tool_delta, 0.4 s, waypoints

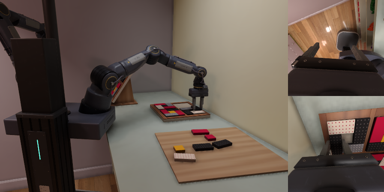R 338 389 1236, 0 100 0, -97 0 -25, 38. L -646 123 1354, 0 100 0, 99 0 -13, 110. Base. Camera 436, 0 25 97, 100 1 0

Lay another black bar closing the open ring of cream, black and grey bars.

R500500508500500500493 L500500500500500500500 B500500500
